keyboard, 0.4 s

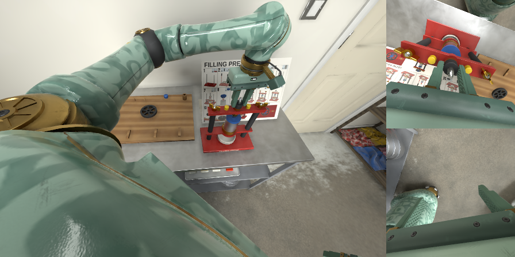R 526 638 -142, 0 100 0, 77 0 -64, 110. L 160 313 333, 0 100 -1, -99 0 -16, 29. Base. Head 40 55. Camera 1359, 0 82 58, 100 0 0

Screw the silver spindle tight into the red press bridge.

L> s1 e12 x13
